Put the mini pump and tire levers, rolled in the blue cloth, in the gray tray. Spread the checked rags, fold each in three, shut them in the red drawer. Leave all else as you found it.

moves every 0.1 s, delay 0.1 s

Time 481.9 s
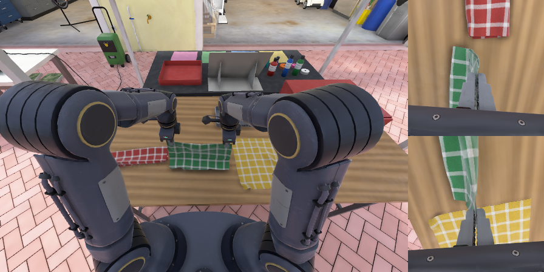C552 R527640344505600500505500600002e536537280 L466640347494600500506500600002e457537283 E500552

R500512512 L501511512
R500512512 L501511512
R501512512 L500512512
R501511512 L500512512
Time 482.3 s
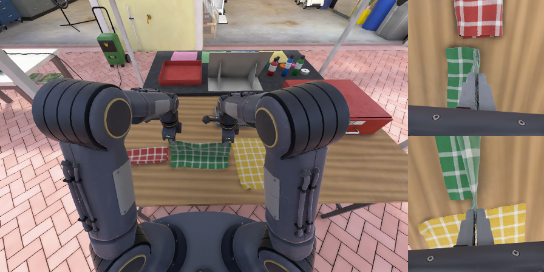C552 R527645349505600500505500600002e534540286 L466645353494600500506500600002e460540290 E500552

R501511512 L501512512
R500509509 L501509509
R500506505 L500506505
R500503502 L500502502
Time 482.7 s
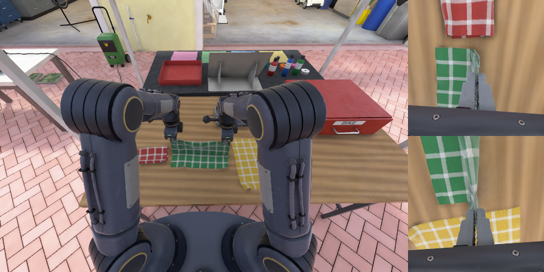C552 R528649354505600500505500600002e533544292 L466650357494600500506500600002e462544295 E500552

hold
hold
hold
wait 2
R501501503 L500502503
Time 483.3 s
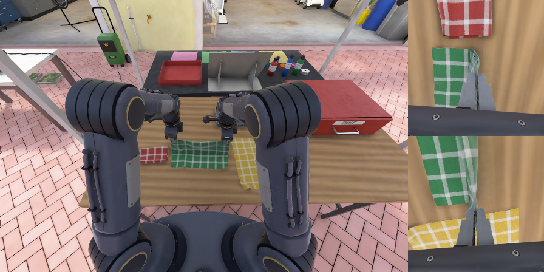C552 R528650355505600500505499600002e532544293 L466650358494600500506500600002e462544296 E500552

R501503506 L501504507
R501506507 L501506508
R501507504 L500507505
R501506498 L500507498
